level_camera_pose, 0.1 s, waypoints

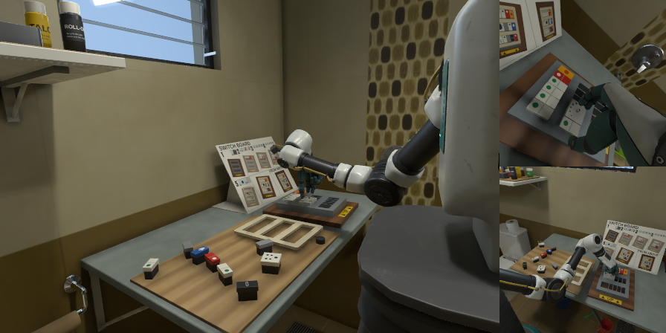R 200 302 1063, 0 100 0, 54 0 84, 58, tips 15 10 124, 24 83 126, 6 84 125, -10 40 66, -22 39 59. Base. Camera 393, -1 18 98, 100 4 0
R550575516500600500554500584058t500500500i500500500m500500500r500500500l500500500 B500500500

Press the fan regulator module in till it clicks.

R550577516498600501554500584058t500499500i500501500m500500501r500500499
